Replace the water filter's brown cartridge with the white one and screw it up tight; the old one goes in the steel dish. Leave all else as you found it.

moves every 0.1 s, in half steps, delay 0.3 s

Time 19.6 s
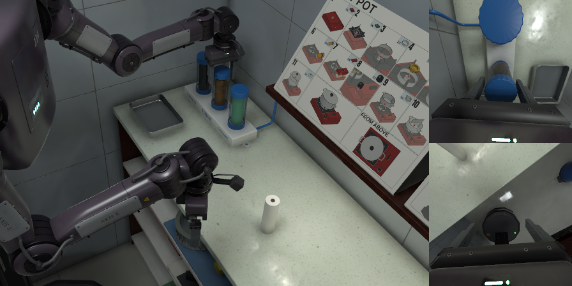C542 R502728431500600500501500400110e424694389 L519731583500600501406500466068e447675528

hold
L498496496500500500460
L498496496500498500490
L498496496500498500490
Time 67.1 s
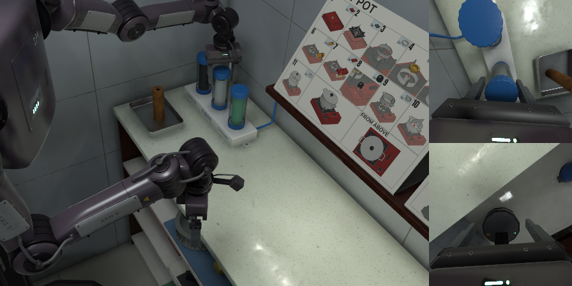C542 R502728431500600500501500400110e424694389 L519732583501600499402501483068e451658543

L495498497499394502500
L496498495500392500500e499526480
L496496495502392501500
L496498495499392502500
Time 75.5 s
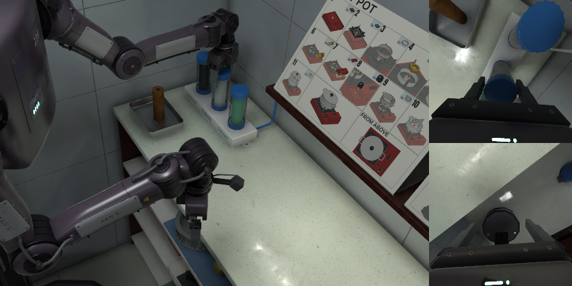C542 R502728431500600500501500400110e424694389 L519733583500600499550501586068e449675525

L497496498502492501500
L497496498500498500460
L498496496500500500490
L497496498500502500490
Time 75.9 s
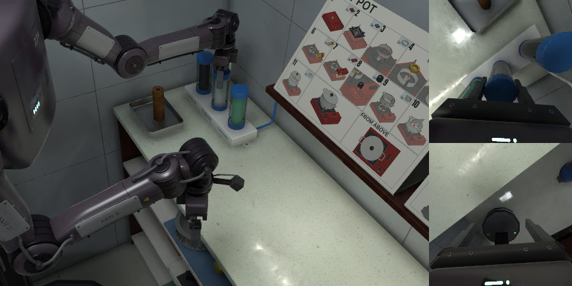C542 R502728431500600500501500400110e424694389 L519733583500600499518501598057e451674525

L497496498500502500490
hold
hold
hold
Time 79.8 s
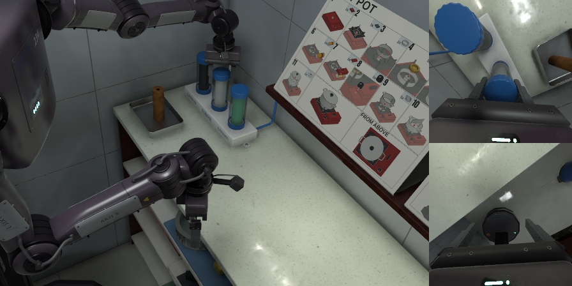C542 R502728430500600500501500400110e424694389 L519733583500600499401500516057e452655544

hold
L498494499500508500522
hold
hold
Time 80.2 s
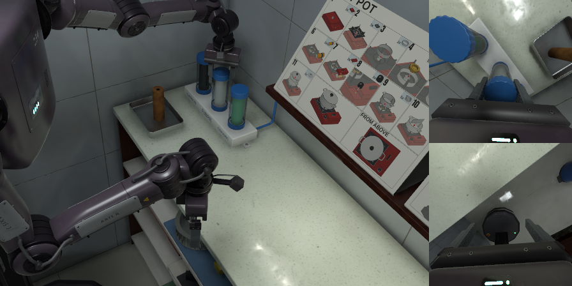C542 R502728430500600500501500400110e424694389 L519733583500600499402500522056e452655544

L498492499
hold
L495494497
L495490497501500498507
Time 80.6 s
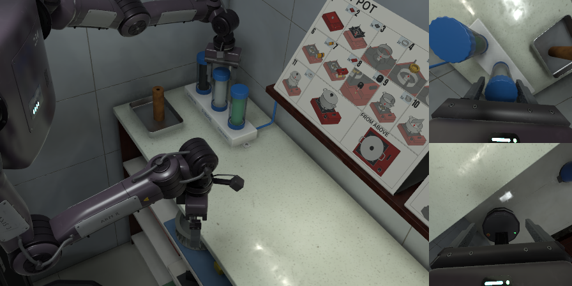C542 R502728431500600500501500400110e424694389 L519733583500600499403500524076e452655544

L495472497
L495452497500500500506
L496444495
L499446490502502497507e507498497
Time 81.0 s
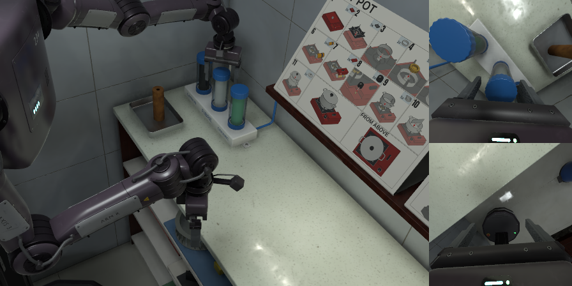C542 R502728431500600500501500400110e424694389 L519730583500600499403500525085e451654545

L516456480504506493500e507530476
L511474481504504493500e507558450
L476494493503496499500e501568441
L459500497e499552451
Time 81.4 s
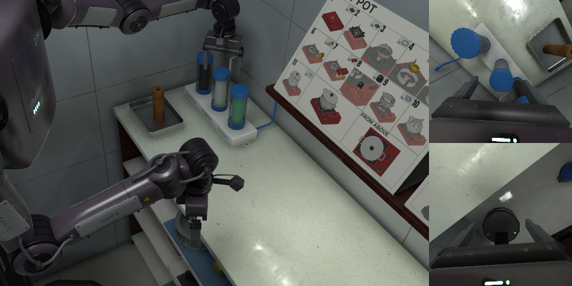C542 R502728431500600500501500400110e424694389 L520720582502600501403502526098e452653545

L470496492500498500500e503530463
L481492489501500498500e505518472
L487490487504500498500e503516473
L487488487e505516472
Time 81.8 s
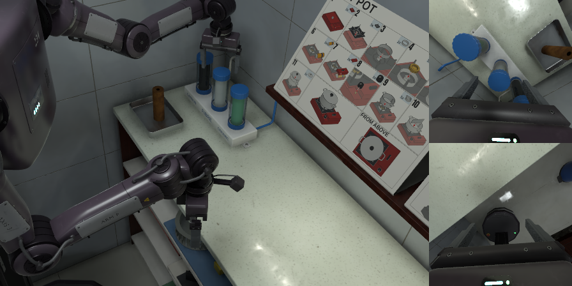C542 R502728431500600500501500400110e424694389 L516718581504600502403503525098e453667532

L484488484502500497508e503518466
L470486473506500492500e501536433
L452484460511500488500e494550405
L446486459511500488512e482546411
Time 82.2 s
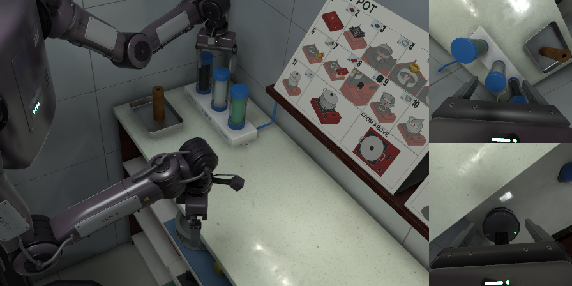C542 R502728431500600500501500400110e424694389 L514717579506600504403505525098e454670527

L454488464508500491500e475534437
L471492478506500494500e479522467
L488498492
hold
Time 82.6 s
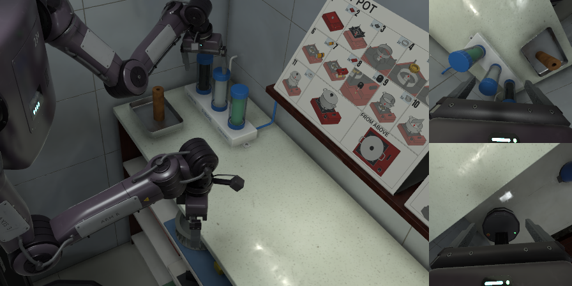C542 R502728430500600500501500400110e424694389 L504714570515598512404512526110e452681504

hold
hold
hold
hold
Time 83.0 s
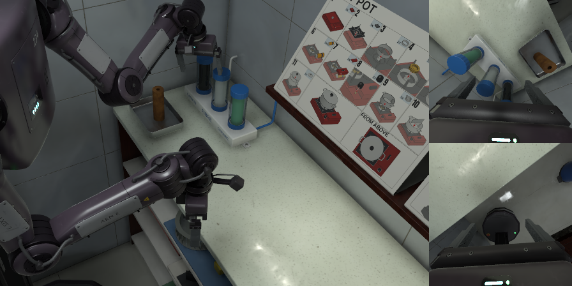C542 R502728431500600500501500400110e424694389 L503714570516598513404512526110e450682502

L498496496
hold
hold
hold
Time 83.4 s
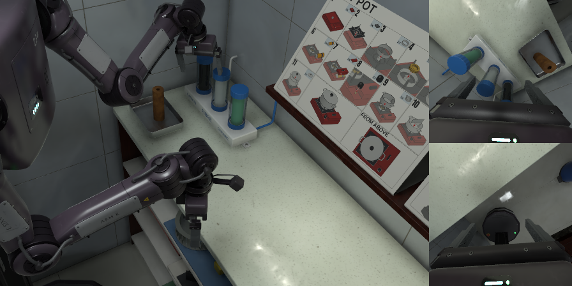C542 R502728430500600500501500400110e424694389 L502714569516598513404512526110e451682502

hold
hold
hold
hold
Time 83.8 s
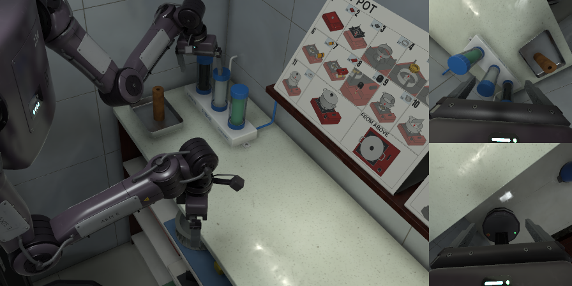C542 R502728431500600500501500400110e424694389 L503714569516598513404512526110e451682502

hold
hold
hold
hold
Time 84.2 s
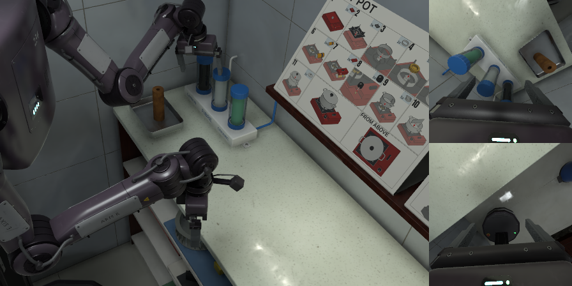C542 R502728431500600500501500400110e424694389 L503714569516598513404512526110e451682502

done
